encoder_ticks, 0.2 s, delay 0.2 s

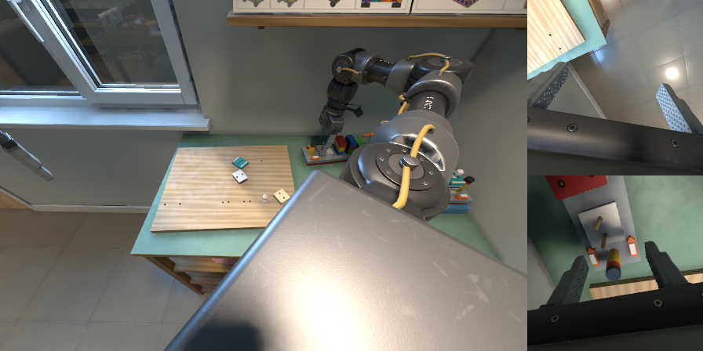R joints 94 95 -102 82 -81 1 34, 289 -722 131, 2 0 -100, -68 73 -1, 70. L joints 147 -5 -143 93 -27 55 -169, 517 57 411, 0 0 -100, 0 100 0, 110. Torso joints 831. Base. Head -52 50. Camera 97 -61 662, 39 -50 -77, -79 -62 0
3112,3129,889,2983,1130,2063,2440,70,3723,1993,418,3103,1736,2669,127,110,831,0,0,2048,1456,2620

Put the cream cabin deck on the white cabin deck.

3027,3172,929,3308,1224,2034,2995,70,3722,1993,417,3102,1736,2669,126,110,831,0,0,2048,1457,2620
